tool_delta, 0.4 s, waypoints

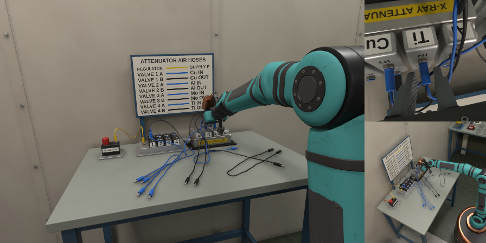R 114 269 1021, -32 58 75, -92 0 -39, 24. Camera 380, -1 24 97, 100 4 0

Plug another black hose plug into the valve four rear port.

R549474367493540491500
